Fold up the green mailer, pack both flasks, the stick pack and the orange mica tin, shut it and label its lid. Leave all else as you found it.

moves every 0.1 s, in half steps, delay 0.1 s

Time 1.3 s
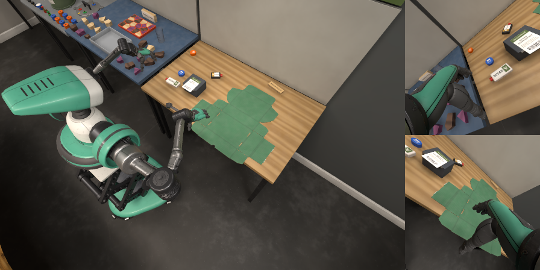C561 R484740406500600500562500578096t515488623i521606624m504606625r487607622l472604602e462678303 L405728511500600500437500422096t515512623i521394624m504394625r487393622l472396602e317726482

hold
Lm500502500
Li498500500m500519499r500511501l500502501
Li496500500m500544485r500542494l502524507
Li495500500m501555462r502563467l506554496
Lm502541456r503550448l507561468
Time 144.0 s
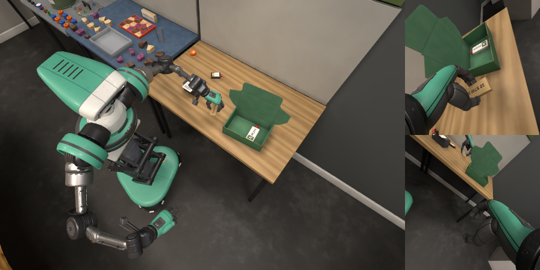C561 R454743281509599511564486576047t515516625i523578625m506578625r490540566l479539560e365732274 L512748432501600506403499523031t515478624i524432626m506431625r490457556l478458551e440728497

L598500445497520499500
L602500452499518498500
L603500456499518498500
L604500457499518498500
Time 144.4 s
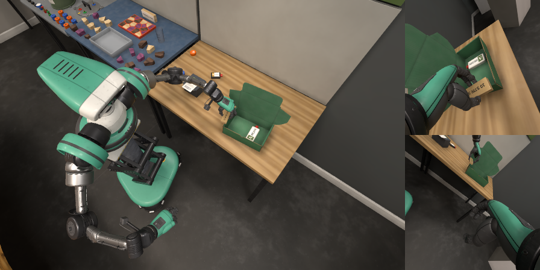C561 R454743281509599511564486576047t515516625i523578625m506578625r490540566l479539560e364732274 L532748421501600505407499536031t516478624i524432626m506431625r490457556l478458551e454732480

L603500456499518498500
L603500456499518498500
L604502457499518498500
L600502459499518498500
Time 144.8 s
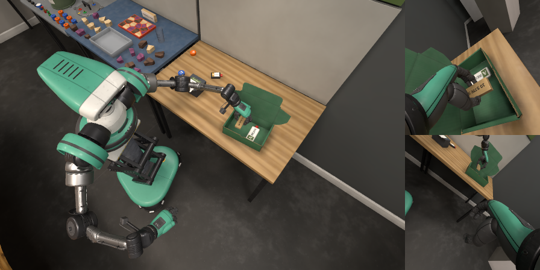C561 R454743281509599511564486576047t515516625i523578625m506578625r490540566l479539560e364732274 L553748411501600505412499548031t516478624i524432626m506431625r490457556l478458551e465727461

L567502472499512498500
hold
hold
hold
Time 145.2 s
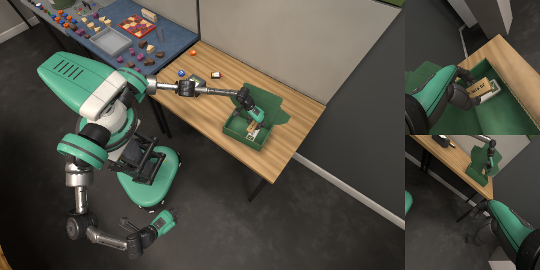C561 R455744281509599511564486576047t515516625i523578625m506578625r490540566l479539560e364732274 L564748406502600505416499554031t516478624i524432626m506431625r490457556l478458551e469721452

L501500502499500498500
hold
L506512500
L518540498500498500500
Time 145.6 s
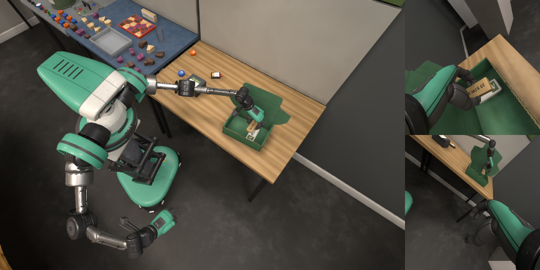C561 R454743281509599511564486576047t515516625i523578625m506578625r490540566l479539560e364732274 L564748406503600504416500554031t516478624i524432626m506431625r490457556l478458551e469722452

L522566495500496500500
L513578496
L502572499
L498554501t500487497i499507498m500505498
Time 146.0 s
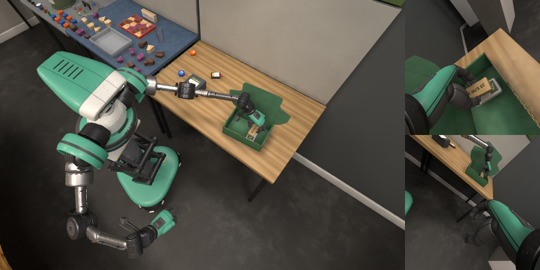C561 R455743281509599511564486576047t515516625i523578625m506578625r490540566l479539560e364732274 L568762406502600504415500553031t516478624i524432626m506431625r490457556l478458551e469725448

L498534501
hold
L499510503
L501510502
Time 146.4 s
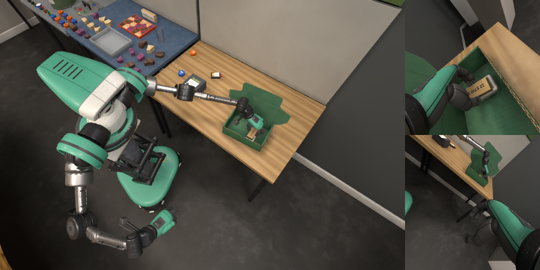C561 R454743281509599511564486576047t515516625i523578625m506578625r490540566l479539560e364732274 L567766406503600504415501553031t515478624i524433626m506431625r490457556l478458551e468726448

hold
hold
L500500500500500500500
hold
hold
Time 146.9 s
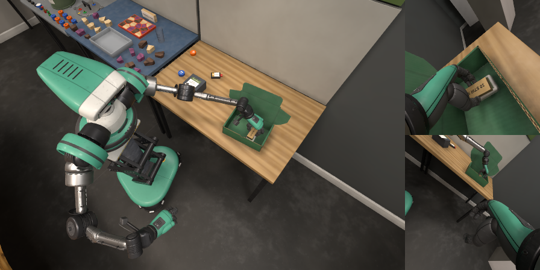C561 R454743281509599511564486576047t515516625i523578625m506578625r490540566l479539560e364732274 L568766406504600504415501553031t515478624i524433626m506431624r490457556l478458551e468726448

L501502502
L500500500
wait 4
L500502500t501493499i499504499m500502499
L499506503t500499500i500501500m500501500
L499508503501500502500t500501500i500499500m500499500
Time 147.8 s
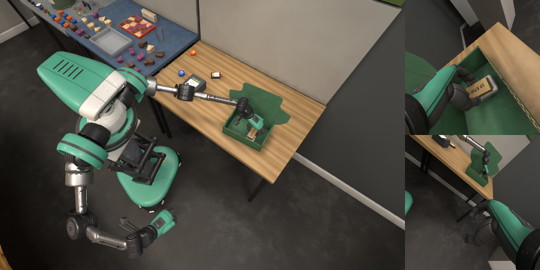C561 R454743281509599511564486576047t515516625i523578625m506578625r490540566l479539560e364732274 L568766406504600504415501553032t515479624i524432626m506431624r490457556l478458551e468726448

L499508503t500501500i500498500m500498500
Lt500502500i500498500m500498500
Lt500502500i500497500m500497500
Lt500508500i500487500m500492500r500502502l500501501
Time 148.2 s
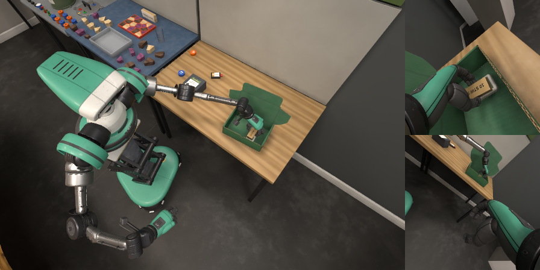C561 R454743281509599511564486576047t515516625i523578625m506578625r490540566l479539560e364732274 L567767406503600504415500553036t515481624i524431625m506429625r490457556l478458551e468726448

Lt500512500i500479500m500487501r500502506l501502505
Lt500509500i499478499r500500505l500501504
Li499492499m500493500r500500503l501502504
Li500502500r500500502l501502503
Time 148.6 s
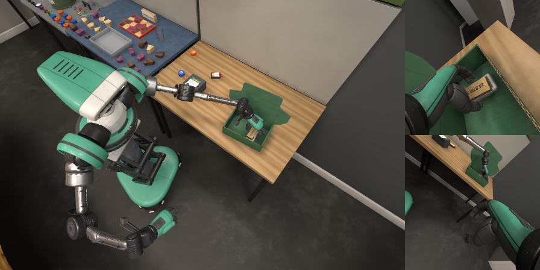C561 R455743281509599511564486576047t515516625i523578625m506578625r490540566l479539560e364732274 L568768406503600504415500553064t515492624i523410625m506416625r490459561l478460555e468726448

Lr500500502l501501503
Lr500500502
L500498500r500500502
L500496500i500501500r500500502l500500502
L500492500
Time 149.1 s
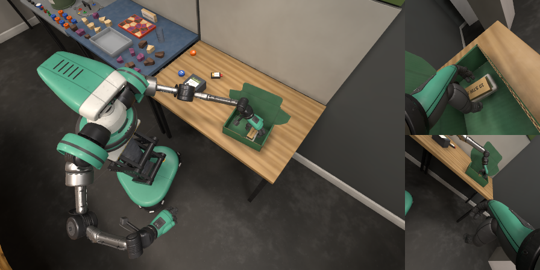C561 R454743281509599511564486576047t515516625i523578625m506578625r490540566l479539560e364732274 L568767406503600504415500553063t515492624i524414625m506415625r490459564l479461558e468726448

L500478500r500501501
L500454500r500501501
L497430503500498500500
L489410506500496500500
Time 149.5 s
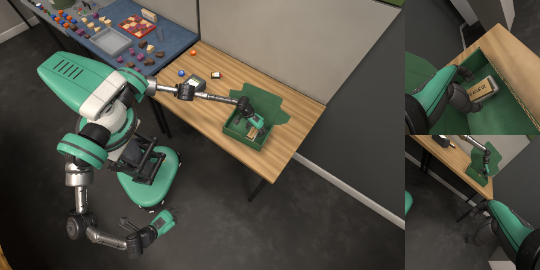C561 R454743281509599511564486576047t515516625i523578625m506578625r490540566l479539560e364732274 L568761406503600504415500553062t515492624i524415625m506415625r490460566l479461560e469724449

L469418514500488500500
L437450527500474500500
L411484538500464500500
L400498541501462502500
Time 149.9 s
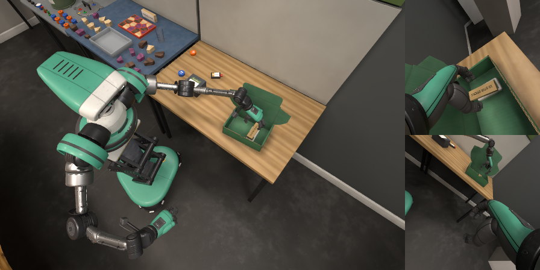C561 R454743281509599511564486576047t515516625i523578625m506578625r490540566l479539560e364732274 L559748410503600505409500541062t515492624i524415625m506414625r490460566l479461560e465729461

L400498541501462502500
L402500541501462502500e458520571
L402500541501462502500e459512566
L402502543501462504500
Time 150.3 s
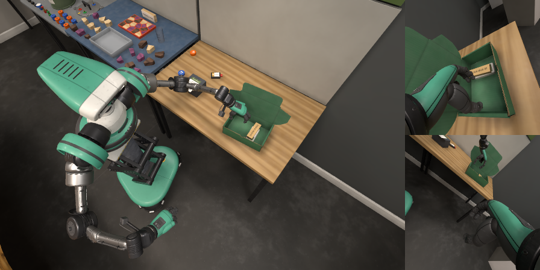C561 R454743281509599511564486576047t515516625i523578625m506578625r490540566l479539560e365733274 L538748418502600505401501515062t515492624i524415625m506414625r490460566l479461560e455734476

L402500543501462504500
L407500545501460504500
L415500549501460502500
L428500557501462502500
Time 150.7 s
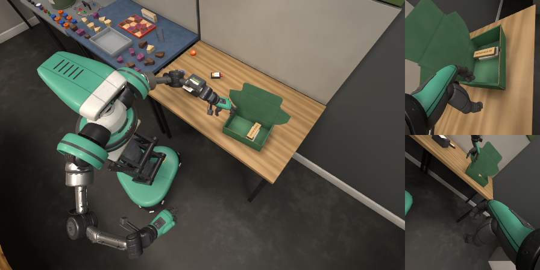C561 R454743281509599511564486576047t515516625i523578625m506578625r490540566l479539560e365732274 L519748427499600506401500488062t515492624i524415625m506414625r490460566l479461560e447735486

L445500569501462504500
L462502578501462504500e466476545
L478502587501460504500e466448557
L492500597503462501500e467418566
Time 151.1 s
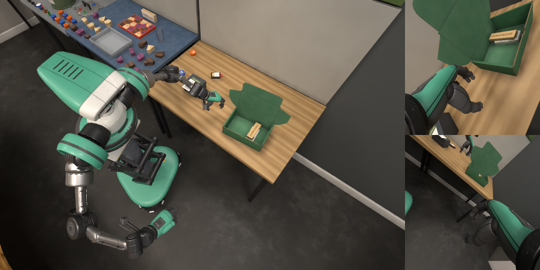C561 R454743281509599511564486576047t515516625i523578625m506578625r490540566l479539560e364732274 L508748441497600505408500462062t515492624i524415625m506414625r490460566l479461560e440729497

L503500604503462501500e466416557
L508500607501462502500e467418547
L512498606501462502500e468420538
L511498604503462501500
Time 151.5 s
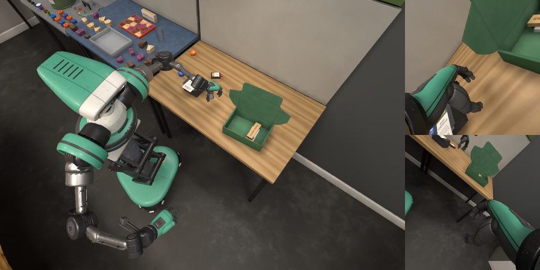C561 R454743281509599511564486576047t515516625i523578625m506578625r490540566l479539560e365733274 L509748463495600505422499438062t515492624i524415625m506414625r490460566l479461560e432712507

L509498604502462499500
L508502607502462499500
L508502609503460501500
L510498608503460501500
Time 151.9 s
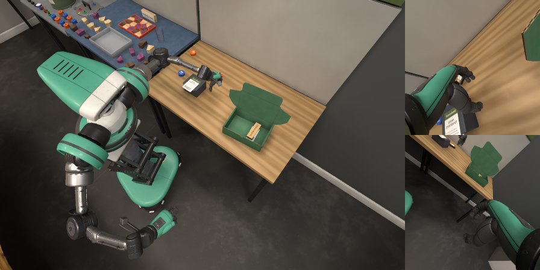C561 R454743281509599511564486576047t515516625i523578625m506578625r490540566l479539560e364733274 L511748484494600503442499419062t515492624i524415625m506414625r490460566l479461560e428716508

L510500606503462501500e496500501
L510500606504462501500e501490502
L508500607504462501500e507482502
L510500606502462499500e511478501
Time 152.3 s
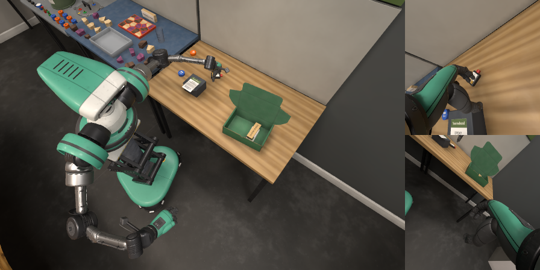C561 R454743281509599511564486576047t515516625i523578625m506578625r490540566l479539560e364732274 L513748506492600502466499406062t515492624i524415625m506414625r490460566l479461560e428715508

L510502600502464499500e517466501
L508500590503468501500e520464498
L507500580503470501500e522464495
L505498555502480499500e518470496
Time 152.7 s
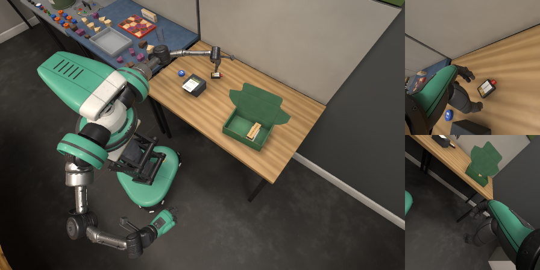C561 R454743281509599511564486576047t515516625i523578625m506578625r490540566l479539560e364732274 L515748524491600500488499401062t515492624i524415625m506414625r490460566l479461560e431710508

L501500527502490499500e506488498
hold
hold
hold
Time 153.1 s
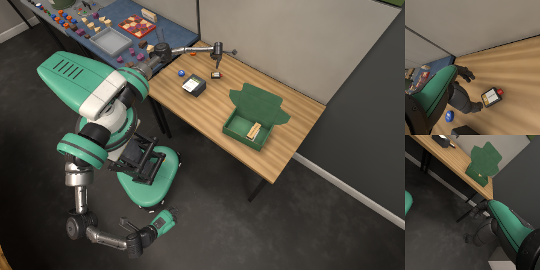C561 R454743281509599511564486576047t515516625i523578625m506578625r490540566l479539560e364732274 L515748532491600500498500400062t515492624i524415625m506414625r490460566l479461560e433706508

hold
L497542491
L494584483500498500500
L492610484
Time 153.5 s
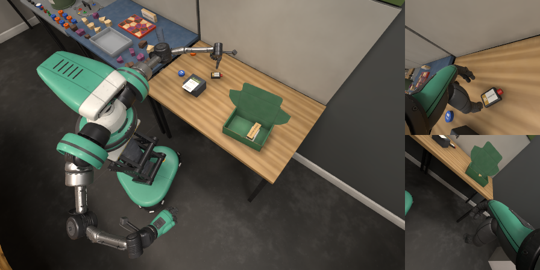C561 R454743281509599511564486576047t515516625i523578625m506578625r490540566l479539560e364732274 L515753530491600500498500400062t515492624i524415625m506414625r490460566l479461560e432709508

L497602491
L499582496
L499554498
L500526500
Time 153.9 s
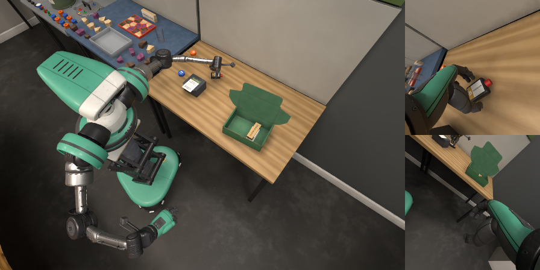C561 R454743281509599511564486576047t515516625i523578625m506578625r490540566l479539560e364732274 L514772528491600500499500400062t515492624i524415625m506414625r490460566l479461560e432718506

hold
hold
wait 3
L498498501
hold
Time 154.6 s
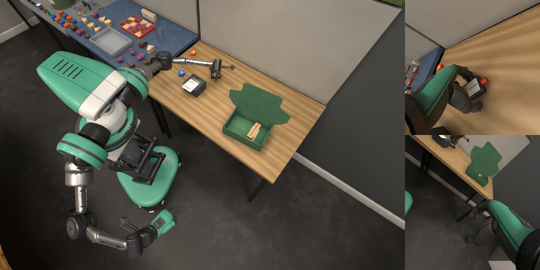C561 R454743281509599511564486576047t515516625i523578625m506578625r490540566l479539560e364732274 L514774528491600500499500400062t515492624i524415625m506414625r490460566l479461560e432718506

hold
hold
L498496501t500495500i500505500m500505500
L498494501
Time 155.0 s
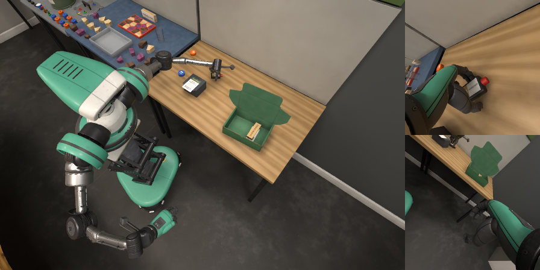C561 R454743281509599511564486576047t515516625i523578625m506578625r490540566l479539560e364732274 L514774529491600500499500400060t515491624i524416625m506415625r490460566l479461560e432718506

Lt500495500i500505500m500505500
Lt500496500i500505500m500505500
L501498502t500496500i500505500m500505500
Lt500496500i500505500m500505500
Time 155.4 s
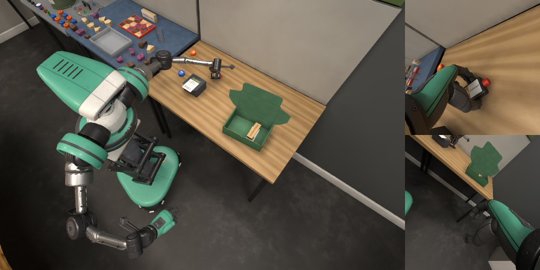C561 R454743281509599511564486576047t515516625i523578625m506578625r490540566l479539560e364732274 L514774529491600500499500400048t515486624i524422625m506422625r490460566l479461560e432718506

L500498500t500501500i500505500m500505500
Lt501495500i500501500m500501500l500500499
Lt501489499i499503500m500503499r500500497l500500498
L500490500t501482497i499504499m500504498l501500497
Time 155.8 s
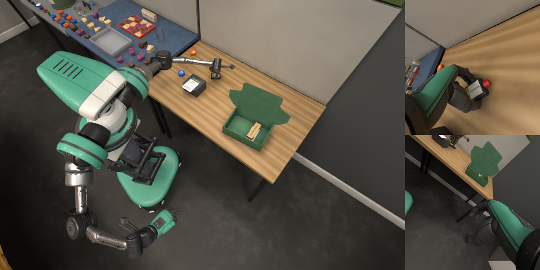C561 R454743281509599511564486576047t515516625i523578625m506578625r490540566l479539560e364732274 L514774529491600500499500400047t515485625i524424626m506424625r490460565l479461559e432718506

L500454500t501485498i499506499m500506498r500500497
L502412499t501485497i499509498m500508498r500500497l501499497
L500388494t500486498r500500497e500442513
L499392484500506500500r500500497l500500498e497448511
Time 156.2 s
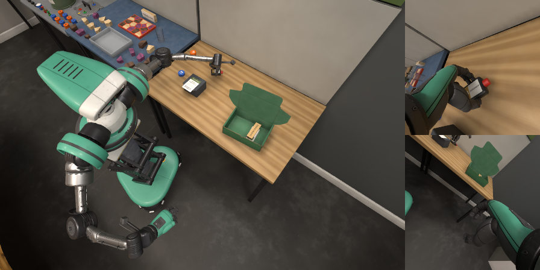C561 R454743281509599511564486576047t515516625i523578625m506578625r490540566l479539560e364732274 L514759528491600500498500400045t515484624i523424625m506424625r490460561l479460555e432710508

L496424455500518500500i500508499r500500497l500500498e490490508
L493456429500530500500
L491484415498536501500r500499498l500499498
L492494412498538501500
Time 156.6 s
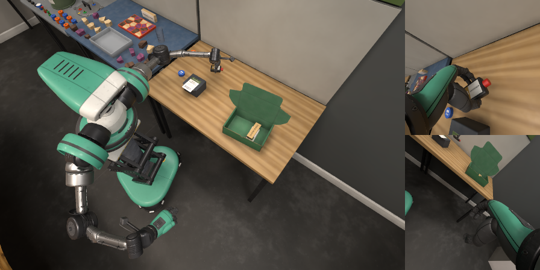C561 R454743281509599511564486576047t515516625i523578625m506578625r490540566l479539560e365733274 L513748518492600502483501401045t515484624i524424625m506424625r490460559l479460553e430711509

L492500410498540501500
L491500408501540502500r499499499l500499499
L491500408500538500500
L491500408498538501500e498498501
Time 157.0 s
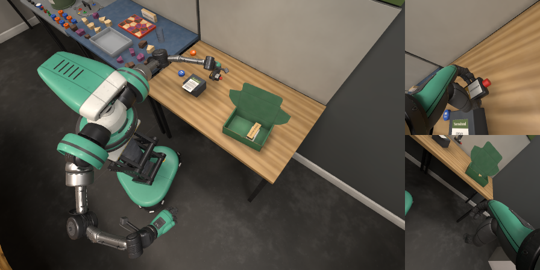C561 R454743281509599511564486576047t515516625i523578625m506578625r490540566l479539560e365733274 L511748497493600505454501411045t515484624i524424625m506424625r490459557l478459552e427717508

L492500410498538501500t501484498r500499499l500499499
L492500410498540501500
L493500410498540501500
L493500408498538501500
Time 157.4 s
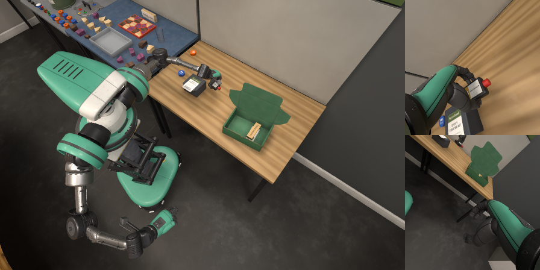C561 R454743281509599511564486576047t515516625i523578625m506578625r490540566l479539560e364732274 L510748478494600507431501428045t515484624i524424625m506424625r490458556l478458551e428715509

L493498408498538501500
L493498408498540501500e521426501
L493498410498540501500e525370498
L492500410498538501500e527354485
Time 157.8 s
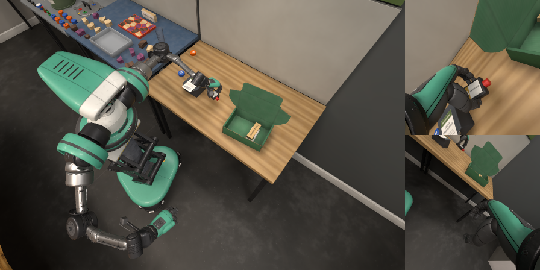C561 R454743281509599511564486576047t515516625i523578625m506578625r490540566l479539560e365732274 L508748460496600509413501450045t515484624i524424625m506424625r490458556l478458551e432698509

L493500410498538501500
L498500412496540501500
L509500419496540501500
L521498428498538501500
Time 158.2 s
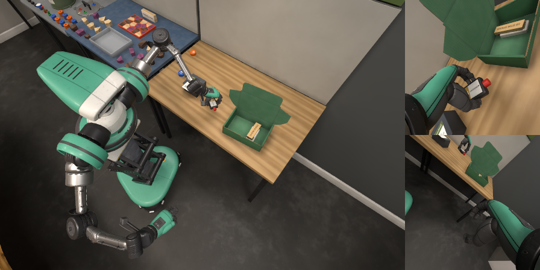C561 R454743281509599511564486576047t515516625i523578625m506578625r490540566l479539560e364732274 L507748444497600509404500472045t515484624i524424625m506424625r490458556l478458551e437681503

L534498436498538501500
L544498443497540499500
L559498455497540499500
L570498464497538499500
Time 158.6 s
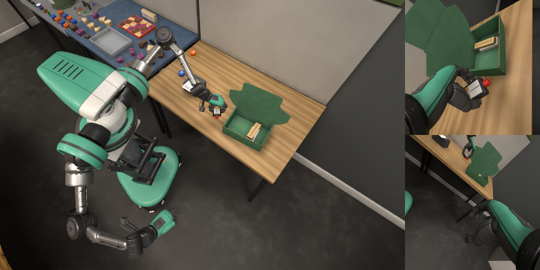C561 R454743281509599511564486576047t515516625i523578625m506578625r490540566l479539560e364732274 L516748430500600510400499504045t515484624i524424625m506424625r490458556l478458551e446672494

L581498471497538499500
L587498476497538499500t502485498i499508499r500499499
L592498478497540499500
L592498480499540498500
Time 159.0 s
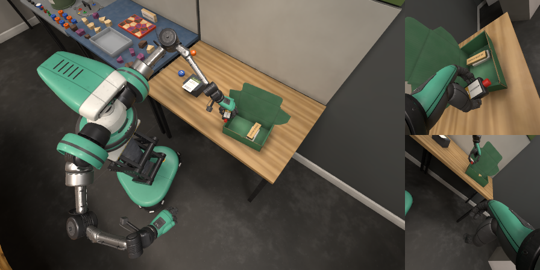C561 R454743281509599511564486576047t515516625i523578625m506578625r490540566l479539560e364732274 L533748424502600509405499531045t515484625i524424625m506424625r490457556l478458551e453671485

L592498480499538498500
L586498480497536499500
L557498488497522497500
hold
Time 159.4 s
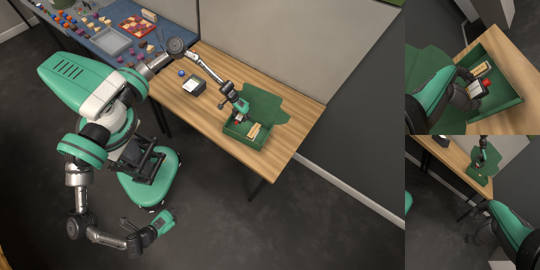C561 R454743281509599511564486576047t515516625i523578625m506578625r490540566l479539560e364732274 L548748420503600508414499552045t515484625i524424625m506424625r490457556l478458551e460675478

L505494503
L501494504499500498500
hold
hold
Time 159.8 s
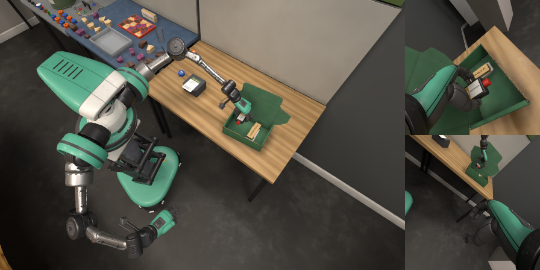C561 R454743281509599511564486576047t515516625i523578625m506578625r490540566l479539560e364732274 L549748421505600507415500553045t515484625i524424625m506424625r490457556l478458551e461676477

hold
L500498500
L500522500
L500564500
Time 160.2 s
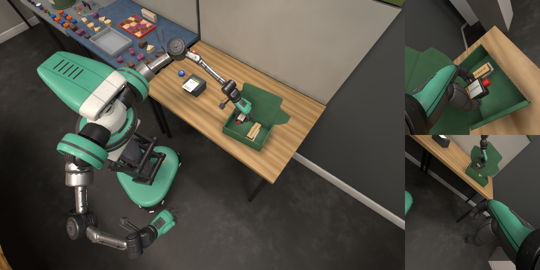C561 R454743281509599511564486576047t515516625i523578625m506578625r490540566l479539560e364732274 L549749420505600507415500553045t515484625i524424625m506424625r490457555l478458551e461677477

L500596500
L499600498
L497584499
L496562501
